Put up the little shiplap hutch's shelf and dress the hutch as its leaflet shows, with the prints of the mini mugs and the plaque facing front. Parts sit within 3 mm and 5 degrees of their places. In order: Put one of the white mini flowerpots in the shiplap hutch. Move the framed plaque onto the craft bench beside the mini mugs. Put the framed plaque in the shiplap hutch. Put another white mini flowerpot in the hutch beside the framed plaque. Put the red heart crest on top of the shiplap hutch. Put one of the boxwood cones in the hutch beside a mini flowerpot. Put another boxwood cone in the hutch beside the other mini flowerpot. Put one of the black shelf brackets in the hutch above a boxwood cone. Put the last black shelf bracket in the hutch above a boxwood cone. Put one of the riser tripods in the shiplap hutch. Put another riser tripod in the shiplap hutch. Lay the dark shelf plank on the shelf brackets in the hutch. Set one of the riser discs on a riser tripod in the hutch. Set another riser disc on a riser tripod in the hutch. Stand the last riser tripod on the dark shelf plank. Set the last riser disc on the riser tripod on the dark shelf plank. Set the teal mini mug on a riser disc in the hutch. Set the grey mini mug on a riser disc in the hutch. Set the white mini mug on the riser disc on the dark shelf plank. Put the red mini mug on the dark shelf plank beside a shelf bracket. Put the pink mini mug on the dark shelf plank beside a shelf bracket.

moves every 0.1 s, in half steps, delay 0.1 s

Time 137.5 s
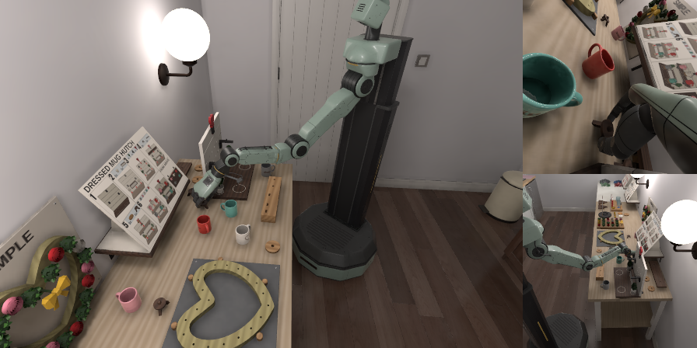C535 R428716499468592525438500421021t519528648i520583650m508552589r487548579e539669548

Rm500500496r500500496
R502498501t501513497i502487497m500500496r500500497
R504492500500502500500m500500496r500500497
R511488500502504501500m500500496r500500497
R522486501504508502500m500500496r500501497
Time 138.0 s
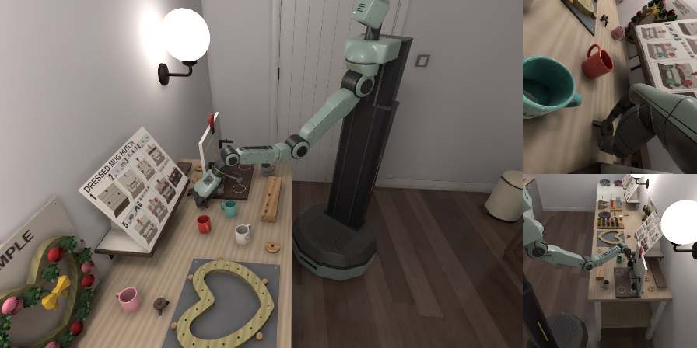C535 R429715499468591526437500422019t520529648i520582650m508552582r487548573e540670548

R535484500504512502500
R546480501505514502500m500500496r500501497
R553480504506516501500
R557480506506518501500
R559480511504520502500t501512498m500502498r500501498
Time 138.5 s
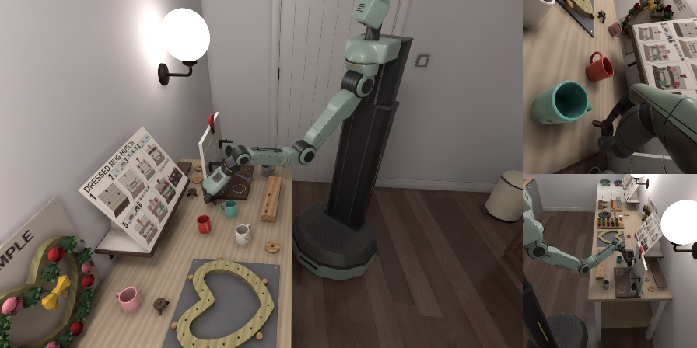C535 R440710501470590532428501430019t520529648i520582650m508552577r487550569e548676547

R563484515502518501500
R563486522503518499500
R561488530501518498500
R561492539499518497500
R557498548499516497500
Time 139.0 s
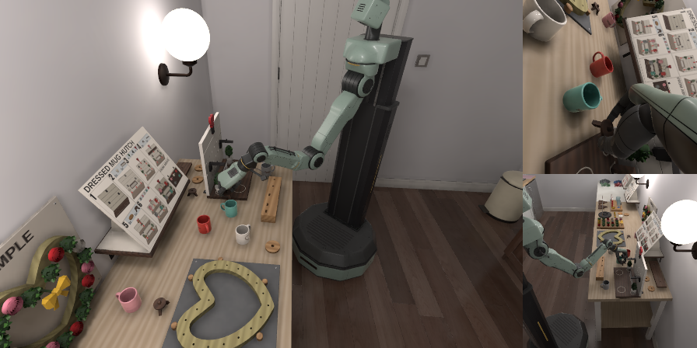C535 R460705508476590537416501445020t520529649i520582650m508554576r487551568e562687550

R549502553499516497500
R534508560496516498500
R522512563496514498500
R510512555497512497500
R503510541499508497500
